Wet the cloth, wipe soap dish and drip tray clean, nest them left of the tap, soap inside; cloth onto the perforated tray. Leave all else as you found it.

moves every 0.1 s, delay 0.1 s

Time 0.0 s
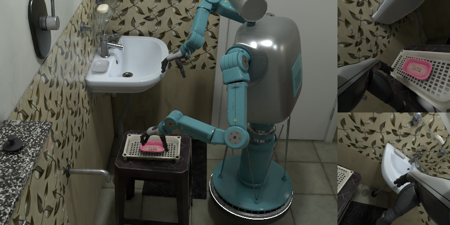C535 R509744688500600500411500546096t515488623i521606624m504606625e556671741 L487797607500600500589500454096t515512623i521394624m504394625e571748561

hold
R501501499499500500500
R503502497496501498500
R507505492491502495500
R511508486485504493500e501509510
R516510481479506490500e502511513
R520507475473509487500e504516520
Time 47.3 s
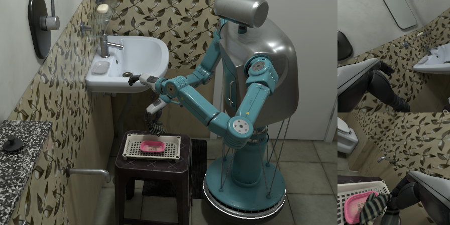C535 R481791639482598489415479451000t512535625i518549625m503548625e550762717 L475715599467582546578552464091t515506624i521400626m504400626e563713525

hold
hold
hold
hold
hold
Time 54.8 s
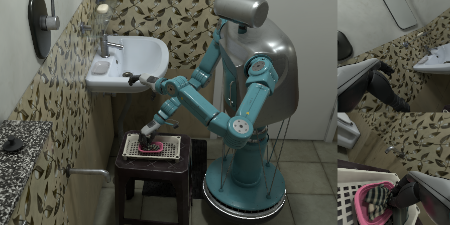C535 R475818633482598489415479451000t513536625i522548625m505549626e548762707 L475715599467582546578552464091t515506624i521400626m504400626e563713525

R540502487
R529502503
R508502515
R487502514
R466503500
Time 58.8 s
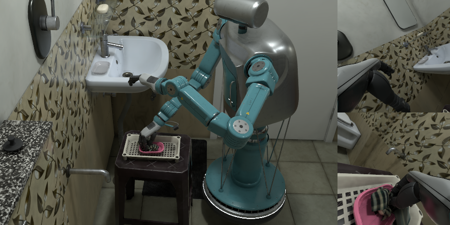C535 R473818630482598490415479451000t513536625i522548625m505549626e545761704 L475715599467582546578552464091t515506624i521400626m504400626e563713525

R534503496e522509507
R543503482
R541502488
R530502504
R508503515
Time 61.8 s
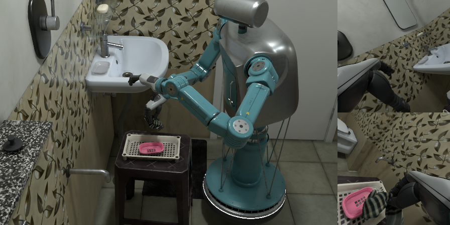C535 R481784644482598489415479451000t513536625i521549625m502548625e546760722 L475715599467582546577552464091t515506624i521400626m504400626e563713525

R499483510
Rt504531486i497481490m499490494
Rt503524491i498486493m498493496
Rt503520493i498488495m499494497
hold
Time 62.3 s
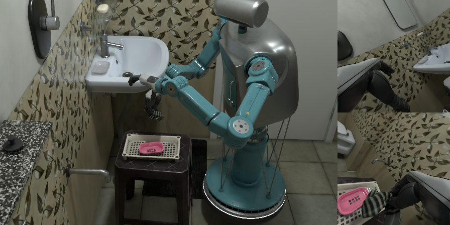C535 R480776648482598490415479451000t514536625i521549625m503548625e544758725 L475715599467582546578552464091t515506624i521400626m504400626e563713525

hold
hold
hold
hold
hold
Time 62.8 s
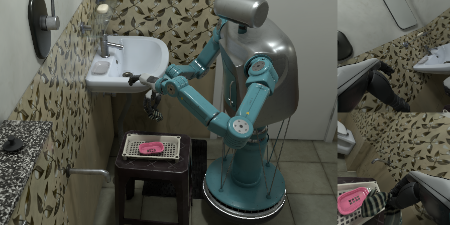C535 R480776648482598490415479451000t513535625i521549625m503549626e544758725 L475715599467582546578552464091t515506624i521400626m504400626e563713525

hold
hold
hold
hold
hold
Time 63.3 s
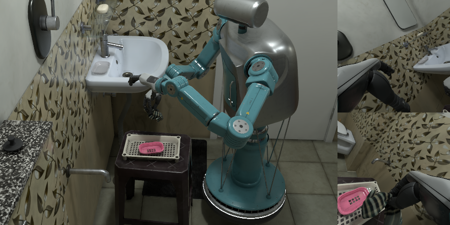C535 R480776648482598490415479451000t513535625i521549625m503549626e544758725 L475715599467582546578552464091t515506624i521400626m504400626e563713525

hold
hold
hold
hold
hold
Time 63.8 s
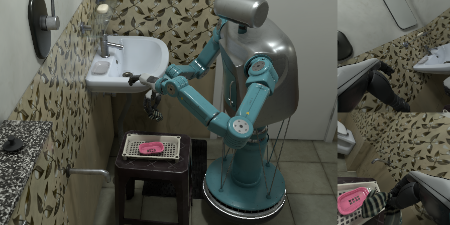C535 R480776648482598490415479451000t513535625i521549625m503549626e544758725 L475715599467582546578552464091t515506624i521400626m504400626e563713525

hold
hold
hold
R500509493500501500500
R500520486500503500500
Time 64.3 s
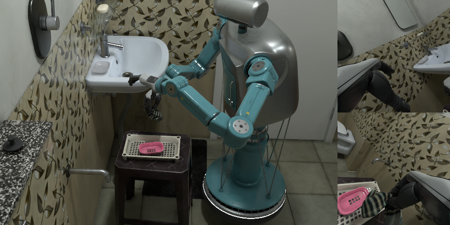C535 R480776648482598490415479451000t513535625i521549625m503549626e544758725 L475715599467582546578552464091t515506624i521400626m504400626e563713525

R500531479500504500500
R500537475500505500500e508507476
R500541473500506500500t504523492i499486494
R500542472500506500500t504526490i498484493m501493496
R501543474500505500500t505529488i499482491m501492495
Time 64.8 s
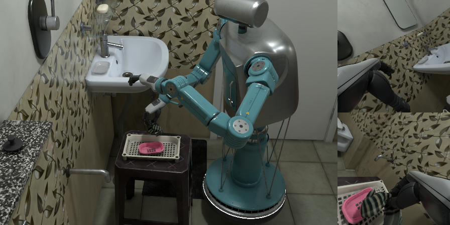C535 R480792638482598491412480458000t513535625i520549625m503549626e548762714 L475715599467582546578552464091t515506624i521400626m504400626e563713525

R501543478500504501500t506532486i500480490m502490494
R502538486t506535484i497479489m502490494
R502532493500501500500t506538482i496477487m501488493
R501527498
R499523498t504531486i497481490m498490494
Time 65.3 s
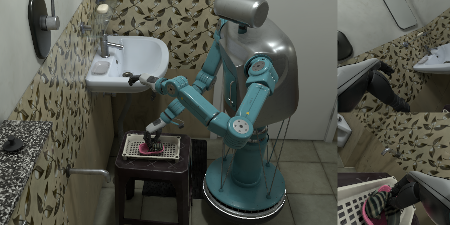C535 R480812628481598493409480463000t514536625i522549625m507550626e552763702 L475715599467582546578552464091t515506624i521400626m504400626e563713525

R491514491t504524491i497485493m501493496
R483505484t503520493i498488495m501494497e479490484
R480503487t503521492i497486494e473488489
R480503497t504525491i496484493m500491496e475489496
R485503505t504528488i495484492m501490495e483493504
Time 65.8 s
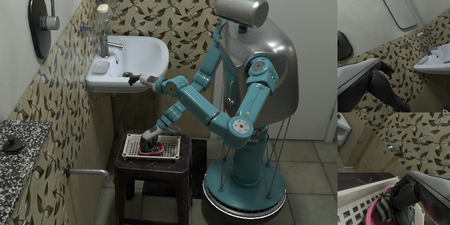C535 R475818623481598493409479463000t514536625i524548625m504550626e546760696 L476715599467582546578552464091t515506624i521400626m504400626e563713525

R491503511t505531486i493484492m501490494e490497510
R507503512t506534484i495480489m501489493e503504515
R520503509t506537482i496477488m500487493e513508515
R517503498e510505503
R504503490m502488493e501498490
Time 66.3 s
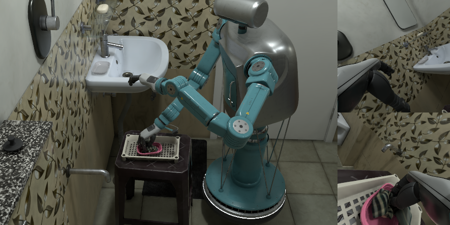C535 R475818627481598492409479463000t512537625i522549625m503549626e543760700 L475715599467582546577552464091t515506624i521400626m504400626e563713525

R491503490t507536482e493494487
R485503496
R486503505
R492503510
R507503512
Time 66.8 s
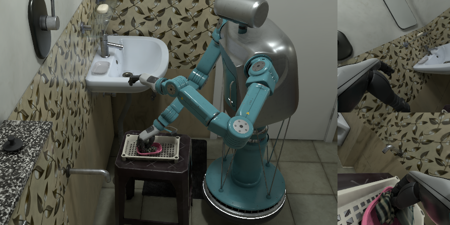C535 R472818624481598492409479463000t513537625i522548625m505550626e541758696 L476715599467582546578552464091t515506624i521400626m504400626e563713525

R521503509
R517503499
R503503490
R491503489
R485503496
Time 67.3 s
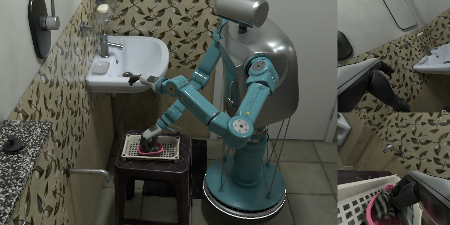C535 R476818625481598492409479463000t512537625i522548625m505550626e544759699 L476714599467582546577552464091t515506624i521400626m504400626e563713525

R486503505
R492503510
R507503512
R520503509
R517503499
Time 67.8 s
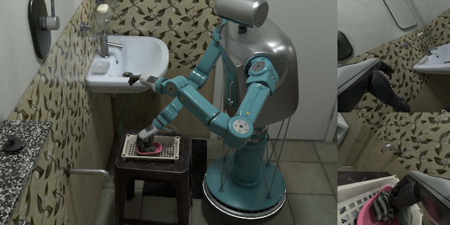C535 R472818626481598492409479463000t512537625i522548625m505550626e542759698 L475715599467582546578552464091t515506624i521400626m504400626e563713525

R504503490e499498491
R491503490e491494488
R485503496e489493491
R486503505e491495498
R492503510
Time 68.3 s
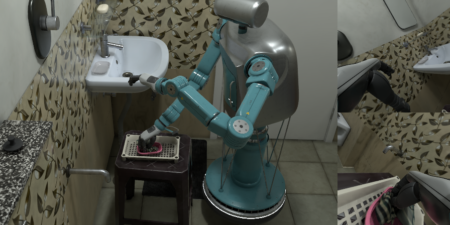C535 R473818623481598492409479463000t512537625i522548625m505550626e542758696 L476715599467582546578552464091t515506624i521400626m504400626e563713525

R507503511
R521503508
R517503500
R503503492
R490503492
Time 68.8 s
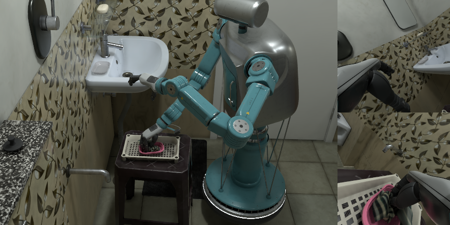C535 R476818626481598492409479463000t512537625i522548625m505550626e544760700 L476714599467582546577552464091t515506624i521400626m504400626e563713525

R487503498
R498503507
R512501512
R513490510
R506476506500500500500e500502516
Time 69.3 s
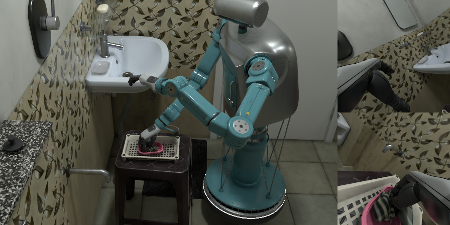C535 R475818626481598492409479463000t512537625i522548625m505550626e544760700 L475715599467582546578552464091t515506624i521400626m504400626e563713525

R501462507500499500500e494498519
R501455512500498500500t506533484i497479489m500488493e492497523
R502452520500496500500t507536482i496477487m500487492e491496529
R503452525500494500500e494496532
R503452529500493500500e494494532
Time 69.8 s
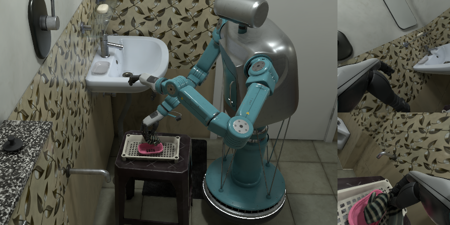C535 R477799632481598492410479461000t512537625i522549625m503550626e542759711 L476715599467582546577552464091t515506624i521400626m504400626e563713525

R503454529500494499500e492491531
R503461525501495499500
R502470519501496500500
R501483510
R500494504500499499500t506533485i496478489m501488494
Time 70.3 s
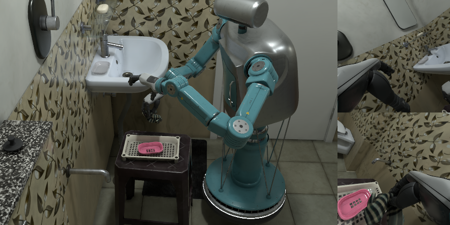C535 R479778645481598490415479452000t512537625i522549625m504550626e539755725 L475715599467582546577552464091t515506624i521400626m504400626e563713525

Rt505526489i497483492m501490495
Rt504519494i498488495m501493497
Ri498488495
hold
hold
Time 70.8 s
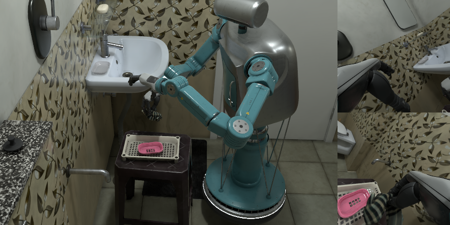C535 R479776646482598490415480451000t513537625i523548625m505550626e538755726 L475715599467582546578552464091t515506624i521400626m504400626e563713525

Rt504520493m500492496
hold
hold
hold
hold
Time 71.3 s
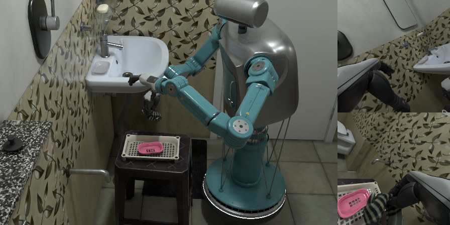C535 R479776646482598490415480451000t512537625i522549625m504550626e538755726 L475715599467582546578552464091t515506624i521400626m504400626e563713525

hold
hold
hold
hold
hold
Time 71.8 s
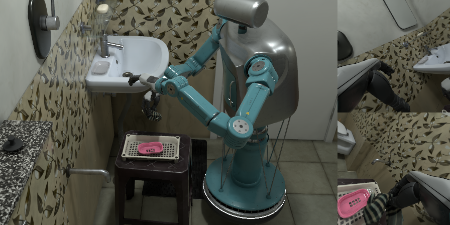C535 R479776646482598490415480451000t512537625i522549625m504550626e538755726 L475715599467582546578552464091t515506624i521400626m504400626e563713525

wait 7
R495490498498502503500
R490480496495503507500
R485469495493504510500
R482463494492506512500 L500502501
R480458493491507513500 L501510504498503499500
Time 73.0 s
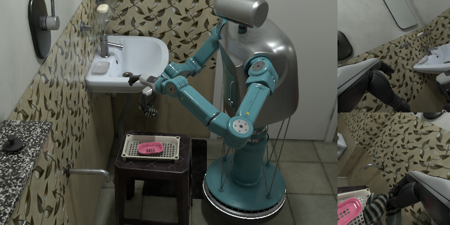C535 R474767644472595484416467457000t512537625i522549625m504550626e537755725 L475715599467582546578552464091t515506624i521400626m504400626e563713525

R480458492490506513500e493498489 L501521509495507499500
R479458492490506513500e493497488 L501532514492511499500
R479460492490507513500e494498485 L501541517490513498500
R480461492490508513500e495500481 L502544518489514498500
R480463493489509511500t505522492i497487494m501491496e494499480 L503545519489515498500
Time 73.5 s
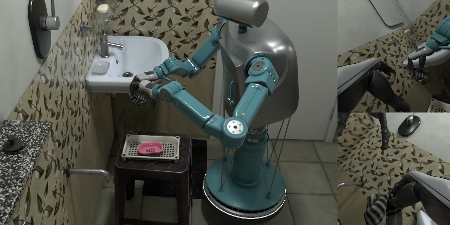C535 R462745640448581473422443476000t512537625i522549625m504550626e534754718 L476730605476588540571544445091t515506624i521400626m504400626e560716528

R480465493489510509500e489494483 L503545520489515498500
R482468493489510508500t504520493i498488495m500492496e484488487 L502545520489514497500
R484473494490510507500e483487490 L502545519489514497500
R487479496491508505500e486489492 L502545519489515498500
R493488497494505503500e492494495 L503545519489515498500
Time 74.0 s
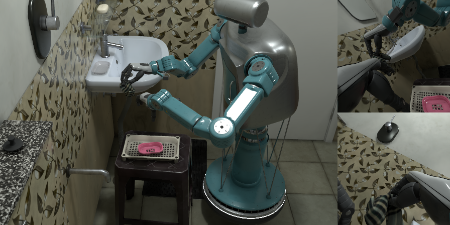C535 R452727636432567470429429501000t512537625i522549625m503550627e528750710 L478754614489596527555528421091t515506624i521400626m504400626e552722537

L503544520489514498500
L503544520489514498500
L502545520489514498500
L502547518490513498500
L502549516491512499500
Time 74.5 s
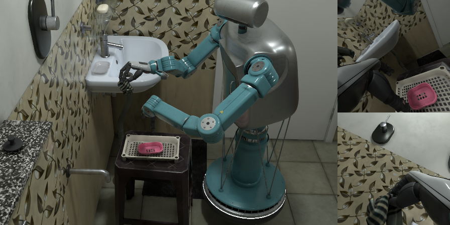C535 R451725635430565469431428506000t512537625i522548625m503550627e526748708 L480778624498600509532510406091t515506624i521400626m504400626e543728550

L502551512493509499500
L502551508495506499500
L501544504497503500500
L500533502
L500518500
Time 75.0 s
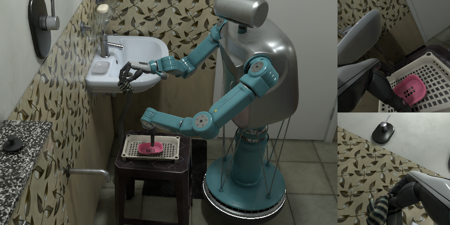C535 R451725635430565469431428506000t512537625i522548625m503550627e526748708 L481803628500600500520500402091t515506624i521400626m504400626e540736565

hold
hold
hold
L499500500
hold
hold
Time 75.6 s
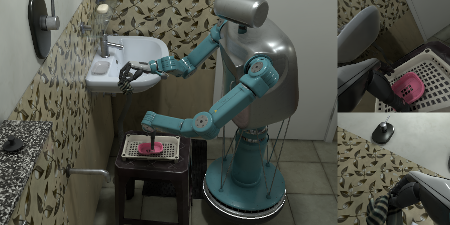C535 R451725635430565469431428506000t512537625i522548625m503550627e526748709 L481806628500600500520500402091t515506624i521400626m504400626e540738567

hold
hold
L500500501
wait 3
L500507500500502500500
L500514499500504500500
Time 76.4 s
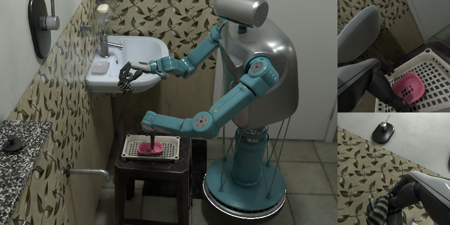C535 R451725635430565469431428506000t512537625i522548625m503550627e526748709 L481806629500600500520500402091t515506624i521400626m504400626e540737568

L501517499500505500500
L501517499
L500516499500502500500
L500515499
L500509500
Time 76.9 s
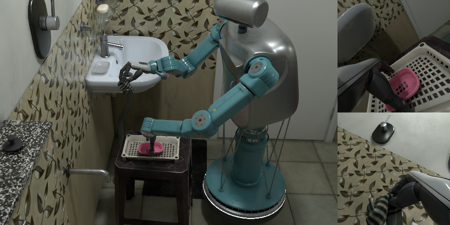C535 R451725635430565469431428506000t512537625i522548625m503550627e526748709 L481814628500600500514500401091t515506624i521400626m504400626e540740574

hold
hold
Lt501498500i500501500m500502500
Lt501492500i500507500m500507500
Lt500489500i500510500m500511500
Lt500489500i500510500m500511500
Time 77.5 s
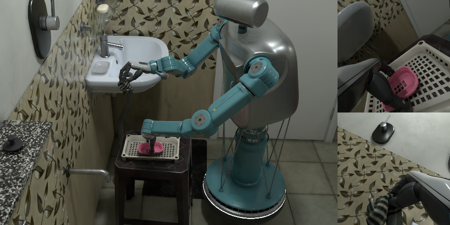C535 R451725635430565469431428506000t512537625i522548625m503550627e526748709 L481816628500600500514500401081t515501625i521405626m504405626e540740575

Lt500501500i500497500m500499500
Lt500494501i500500501m500499500
Lt500487501i500504501m500501500
Lt500484500i500509500m500505499
Lt501487500i500509500
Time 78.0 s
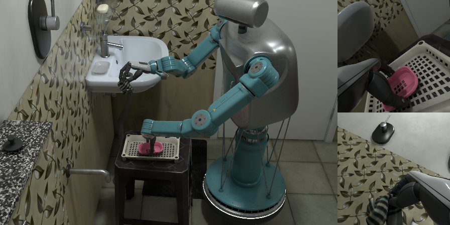C535 R451725635430565469431428506000t512537625i522548625m503550627e526748709 L481816628500600500514500401075t515496625i521407626m504407626e540740575

Lt501487500i500510500m500507499
Lt501486500
Lm500506500
hold
hold
L500489500e498494491
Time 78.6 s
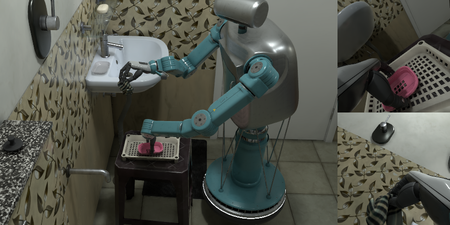C535 R451725635430565469431428506000t512537625i522548625m503550627e526748709 L481816628500600500514500401074t516497625i521408626m504408625e540740575

L500478499e498491483
L499470496500498500500e499490477
L499468492501496500500e501490475
L497464482501494500500e503487469
L496461474501491500500
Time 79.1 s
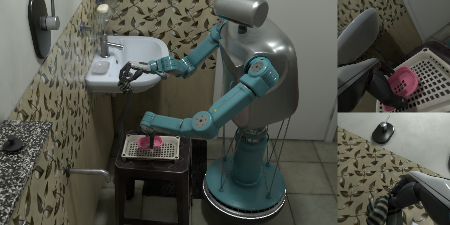C535 R451725636430565469431428506000t512537625i522548625m503550627e526748709 L480803626499600500518500402074t516497625i521408626m504408625e539736566

L495460468501488500500
L495459467501487500500
L495459466501487500500
L495459466501486500500
L495460467501484500500
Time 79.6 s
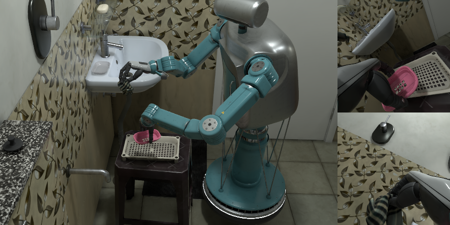C535 R451725635430565469431428505000t512537625i522548625m503550627e526748709 L478782609498600501539502408074t516497625i521408626m504408625e544728548

L495460469501483500500
L496463472501483500500
L496465474501482500500e510480480
L496467476501482500500
L496468478500482500500
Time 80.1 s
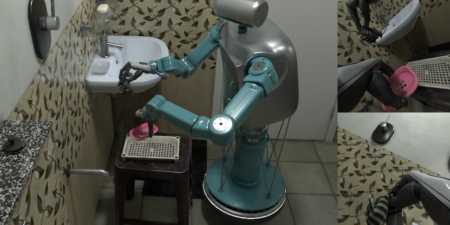C535 R451725635430565469431428505000t512537625i522548625m503550627e526748709 L475762594497600502566504425074t516497625i521408626m504408625e551719536

L497470479500482499500
L497472481500482500500
L497473482500482500500
L497473483500482500500
L497473483500482500500
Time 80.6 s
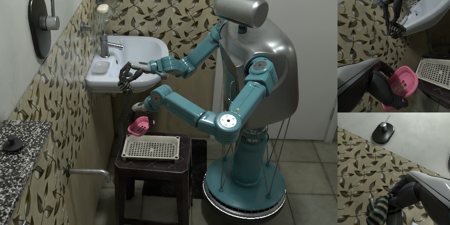C535 R451725635430565469431428505000t512537625i522548625m503550627e526748709 L474747583497600502587504450074t516497625i521408626m504408625e554711530

L498474483500482500500
L498474483500482500500
L497475484500482500500
L498478487500485500500
L498482490500488500500
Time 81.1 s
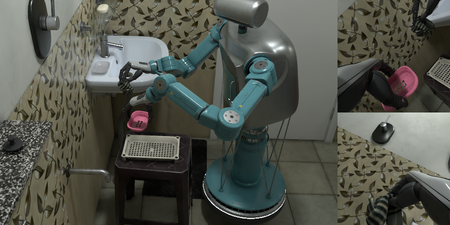C535 R451725635430565469431428506000t512537625i522548625m503550627e526748709 L472733575496600501598504481074t516497625i521408626m504408625e555706528

L499490494499493500500
hold
hold
hold
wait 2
B501496496
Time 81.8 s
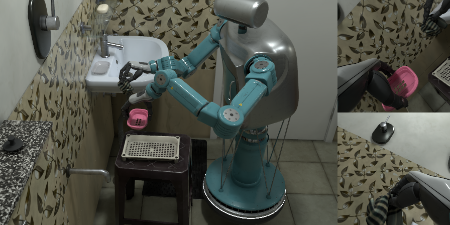C535 R451725635430565469431428506000t512537625i522548625m503550627e526748709 L472730573496600500599504489074t516497625i521408626m504408625e554704528

B503488486
B506476472
L499500502 B508463459
B510452447
B511445438
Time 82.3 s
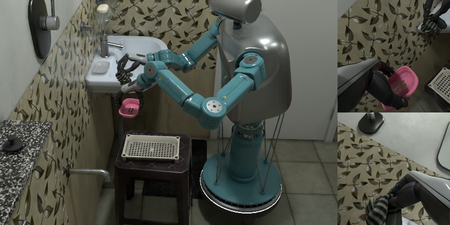C535 R445725663428565477432428512000t512537625i522548625m503550627e526748724 L460730598496600501598504479074t516497625i521408626m504408625e541704542

B511441433
B511439431
B511440432
B511445437
B510453446
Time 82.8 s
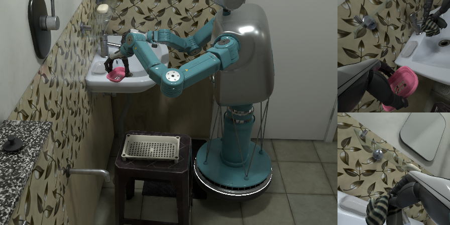C535 R443726737424565495437428529000t512537625i522548625m503550627e537748774 L442730670497600501589504455074t516497625i521408626m504408625e506704594

Rt505520493 B508462456
Lt499486500 B506473469
L501500499501500500500 B503486483
L500500498
hold
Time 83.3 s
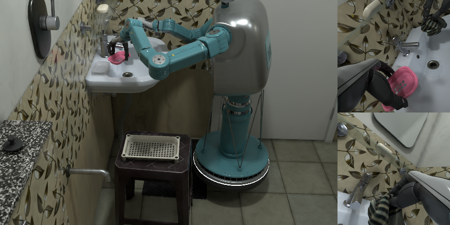C535 R449726772424565504441428537000t512537625i522548625m503550627e549748802 L440730707497600502583504444074t515497625i521408626m504408625e492704628

hold
hold
hold
hold
hold
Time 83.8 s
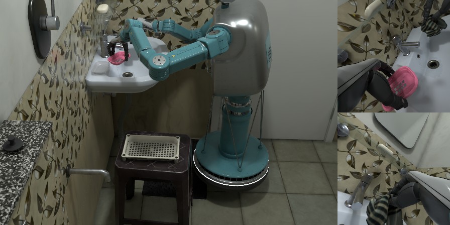C535 R449725771424565505441428537000t512537625i522548625m503550627e549748802 L439730705497600502583504445074t515497625i521408626m504408625e492704628

Lt501486500
hold
hold
hold
hold
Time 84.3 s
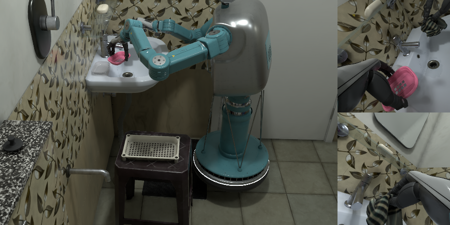C535 R449725771424565505441428537000t512537625i522548625m503550627e549748802 L439730705497600502583504445074t515497625i521408626m504408625e492704628

hold
hold
hold
hold
L493502503500495500500
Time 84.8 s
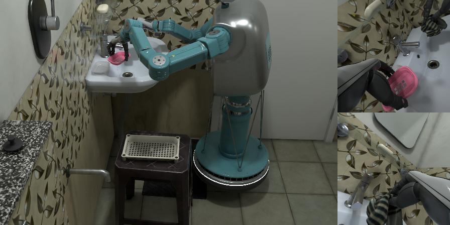C535 R449725771424565505441428537000t512537625i522548625m503550627e549748802 L439730705497600502583504445074t515497625i521408626m504408625e492704628

L486504507500490501500
L480506510499486502500t502485500
L477507511499484502500
L474507512499482502500
L474508512499482502500
